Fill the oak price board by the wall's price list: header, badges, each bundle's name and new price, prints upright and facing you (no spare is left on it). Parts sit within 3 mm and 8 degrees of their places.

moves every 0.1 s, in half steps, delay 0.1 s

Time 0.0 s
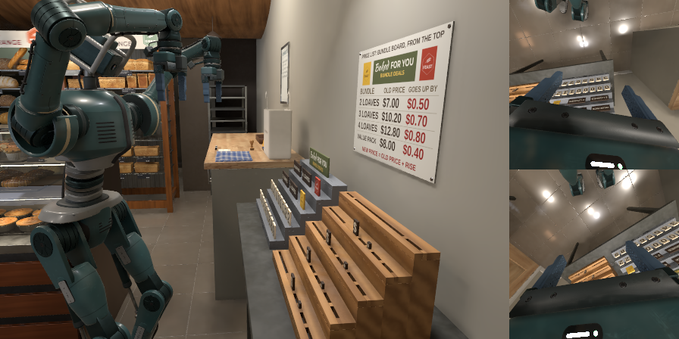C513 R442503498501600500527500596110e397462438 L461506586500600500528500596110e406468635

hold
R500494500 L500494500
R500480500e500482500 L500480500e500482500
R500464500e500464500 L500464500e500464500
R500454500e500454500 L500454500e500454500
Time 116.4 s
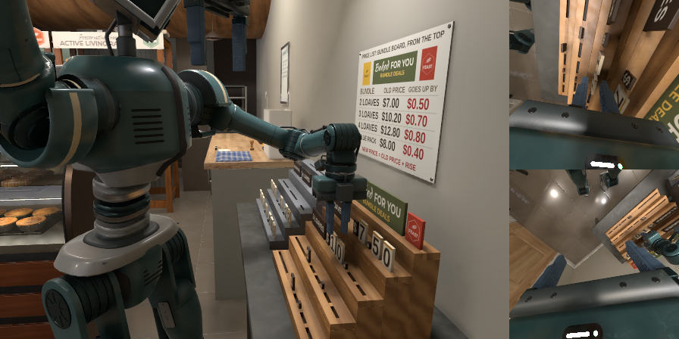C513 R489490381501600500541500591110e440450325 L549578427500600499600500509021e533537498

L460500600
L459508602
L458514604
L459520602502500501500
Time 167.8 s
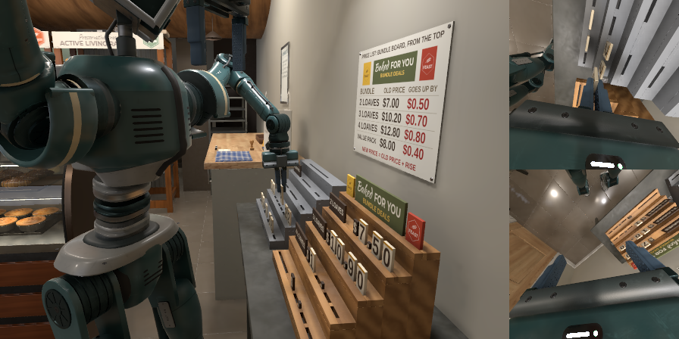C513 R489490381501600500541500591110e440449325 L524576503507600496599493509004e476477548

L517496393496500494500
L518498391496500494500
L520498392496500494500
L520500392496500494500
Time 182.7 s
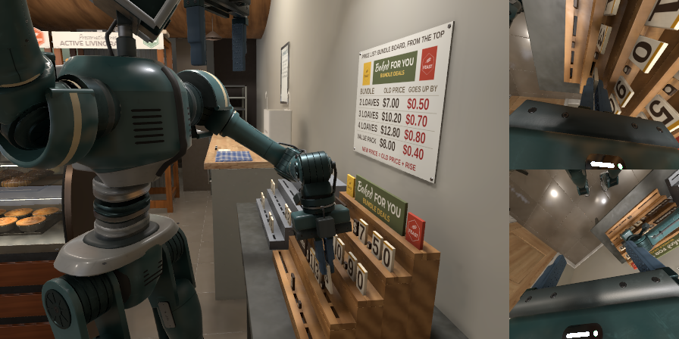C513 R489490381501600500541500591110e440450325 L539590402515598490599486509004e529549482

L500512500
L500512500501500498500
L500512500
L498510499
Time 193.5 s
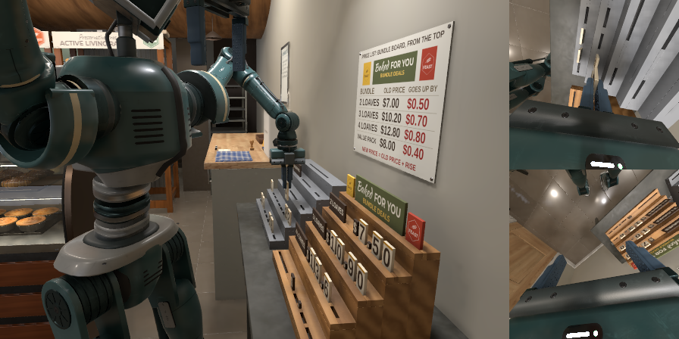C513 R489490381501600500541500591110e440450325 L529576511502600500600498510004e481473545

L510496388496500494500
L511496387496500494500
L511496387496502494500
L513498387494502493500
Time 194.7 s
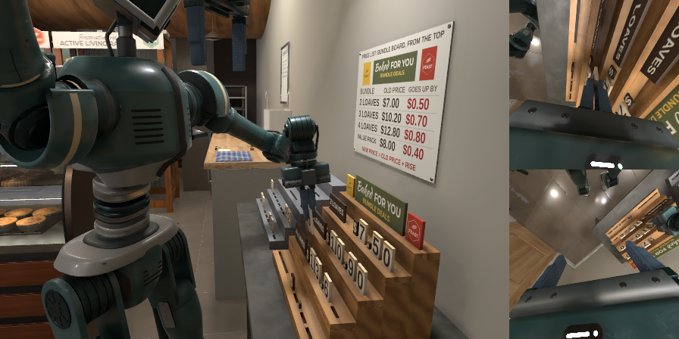C513 R489490381501600500541500591110e440450325 L537575438513599491599487509004e522543514

L509506388e538506395
L509508388
L509510388
L509512392
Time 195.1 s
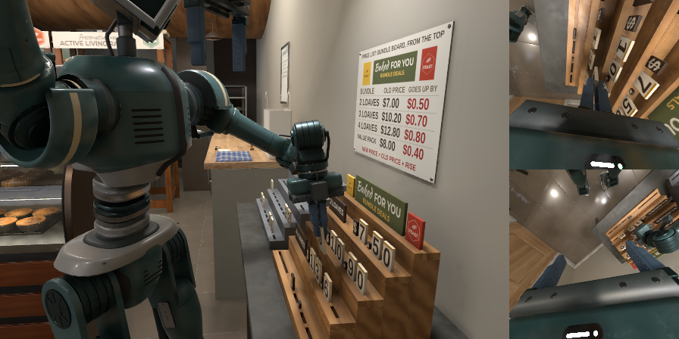C513 R489490381501600500541500591110e440450325 L539576413515598491599486509004e531544490

L508520407
L505530425
L503544452
L502554477
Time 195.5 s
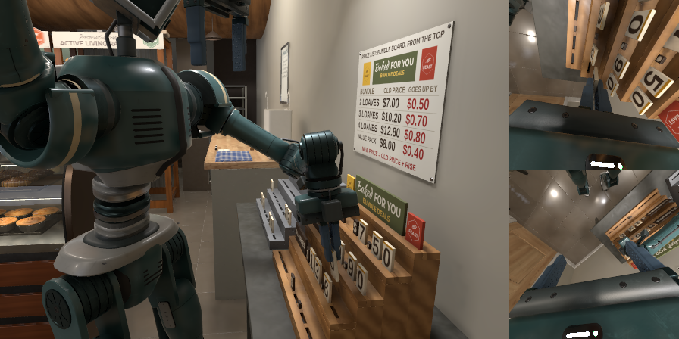C513 R489490381501600500541500591110e440450325 L540580393515598491599486509004e531545471

L502548494
L501530498
L500514500
hold
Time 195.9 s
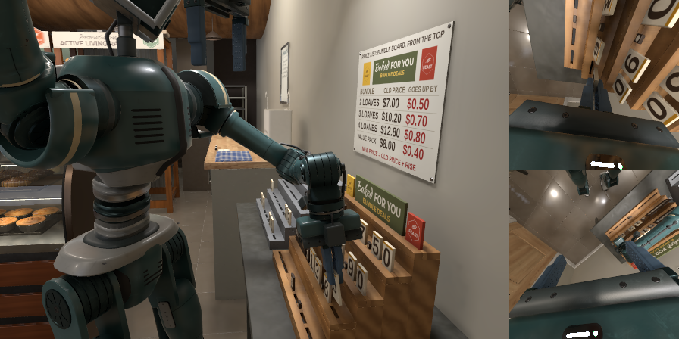C513 R489490381501600500541500591110e440450325 L541589390515598490599486509004e529548469

hold
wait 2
L500502500
L500506500
L499510502
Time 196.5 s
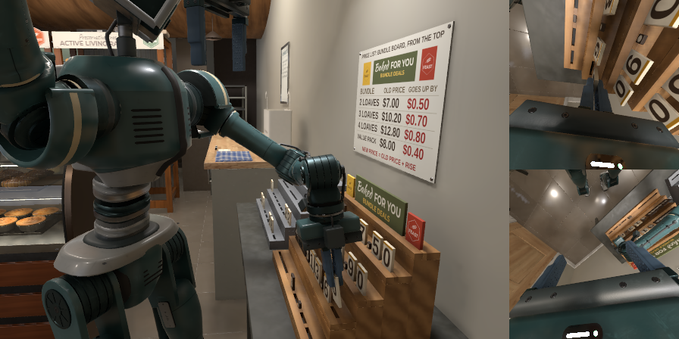C513 R489490381501600500541500591110e440450325 L541590390515598490599486509004e529549470

L499512502
L500512500
L500512500
L498512499
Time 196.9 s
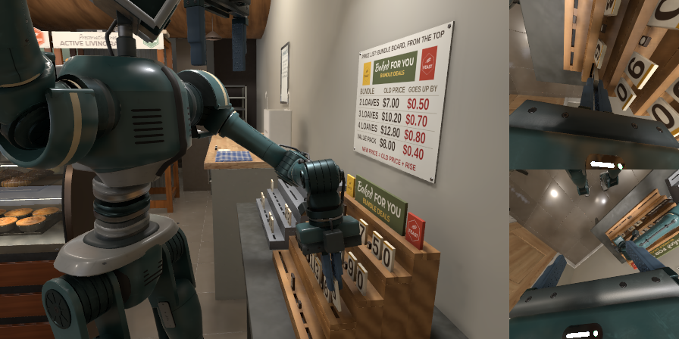C513 R489490381501600500541500591110e440450325 L541592390515598490599486509004e529549470

L497512501
L498510499
L497508501
L493504502
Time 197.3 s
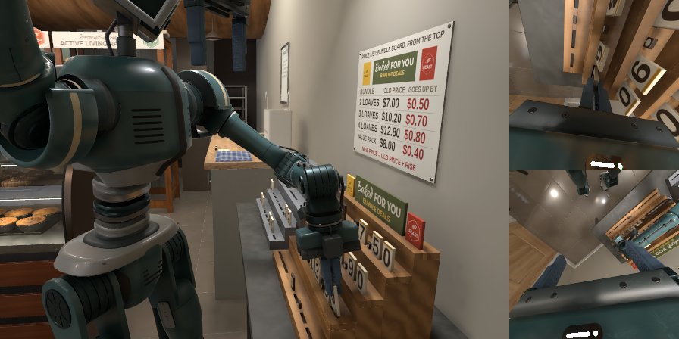C513 R489490381501600500541500591110e440450325 L540595390515598490599486509004e528550470

L490506503499500502500
L496506505502500507500
L499506504504500512500
L501506503506500513500
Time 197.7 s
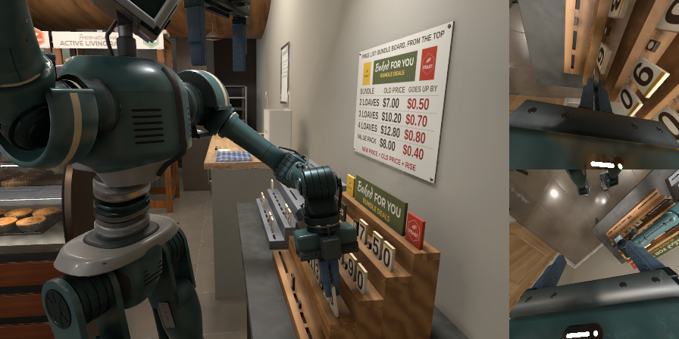C513 R490490381501600500541500591110e440450325 L540595391514598490599487509004e528551471

L502508501508500514500
L503508499510500512500
L501508498511500511500
L501510498507500509500
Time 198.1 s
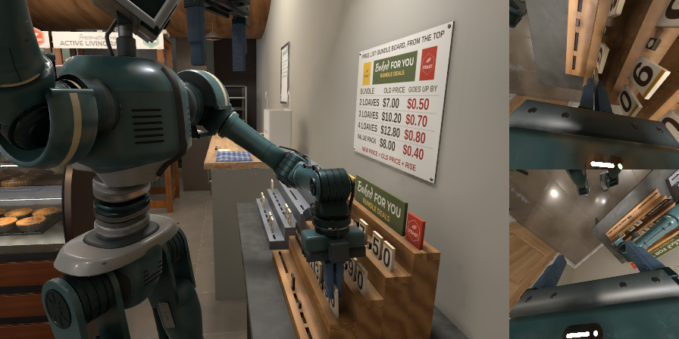C513 R489490381501600500541500591110e440450325 L541596390506600494599495509004e528550467

L501510498504500506500
L503508499502500505500
hold
L501502498502500501500
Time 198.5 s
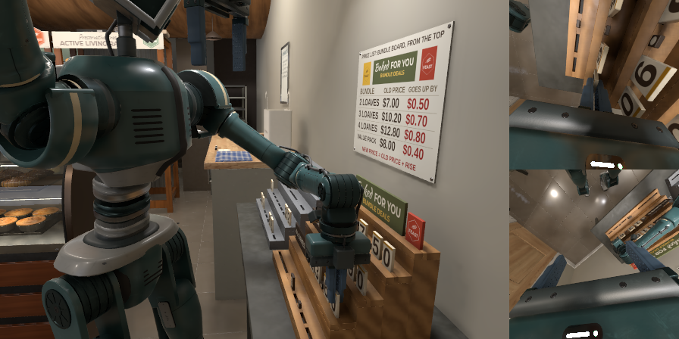C513 R489490381501600500541500591110e440450325 L541598390501600498600499509004e528550465

hold
L500502500
L500502500500500500517
hold
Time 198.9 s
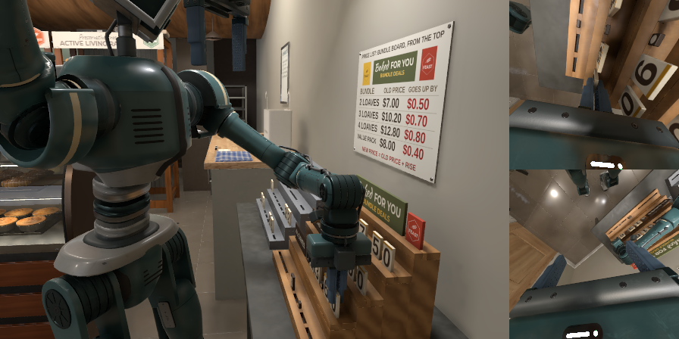C513 R489490381501600500541500591110e440450325 L541598390501600499600500509004e528549464

hold
hold
L500498500
L502488501
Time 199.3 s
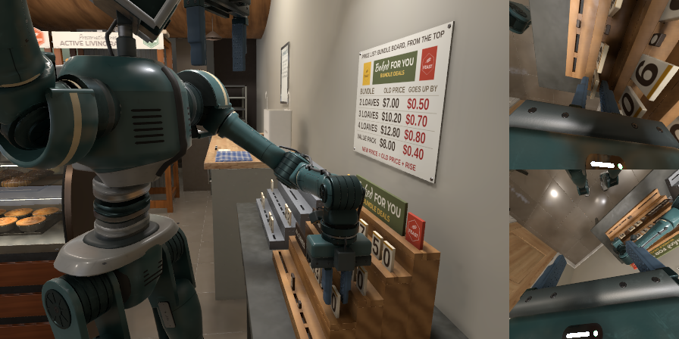C513 R489490381501600500541500591110e440450325 L541599390500600499600500509021e528549464

L501476503
L502456511
L501444526
L501448554
